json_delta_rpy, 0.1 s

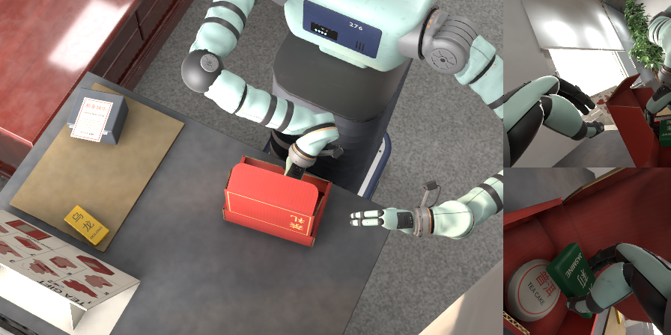R 433 18 900, 6 -37 -93, 99 15 0, 49, tips 13 10 105, 18 72 105, 3 72 105. L 460 217 1021, 19 -79 -58, -55 40 -73, 22, tips 13 -22 105, 18 -56 106, 4 -57 105. Base. Camera 1030 250 2420, -37 -19 -91, -45 89 0

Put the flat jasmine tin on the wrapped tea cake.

{"right": {"position": {"x": 0.5, "y": -0.6, "z": -12.6}, "grip": 0.43}}
